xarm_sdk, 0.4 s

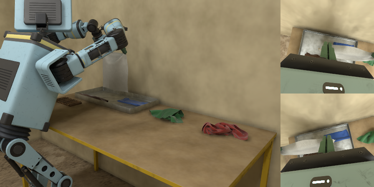R 655 -99 1173, 58 -1 -82, -1 -100 0, 3. L 657 87 1174, 57 -2 -82, -2 -100 1, 2. Base. Camera -669 -1383 1366, 73 63 -26, 65 -76 1
right.set_servo_cartesian([655.0, -99.5, 1173.4, 180.0, -35.3, -0.8])
right.set_gripper_position(20)
left.set_servo_cartesian([657.1, 87.1, 1174.0, 179.2, -34.6, -0.6])
left.set_gripper_position(15)
base.move(0.0, 0.0, 0.0)

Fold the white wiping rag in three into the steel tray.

right.set_servo_cartesian([654.7, -101.8, 1172.9, 179.9, -35.3, -0.9])
right.set_gripper_position(39)
left.set_servo_cartesian([656.8, 86.7, 1173.8, 179.4, -34.7, -0.6])
left.set_gripper_position(0)
base.move(0.5, 3.6, 0.0)
